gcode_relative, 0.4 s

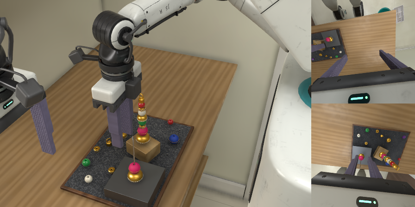R 445 -96 167, 0 0 -100, 0 -100 0, 37. L 497 148 267, 0 0 -100, 0 100 0, 128. Base. Camera 147 403 692, 32 -73 -60, -92 -39 -1

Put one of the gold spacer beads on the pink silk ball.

T1 G91 G1 X37.2 Y-8.3 Z-74.5 A-0.1 B0.1 C-4.7 S32.4
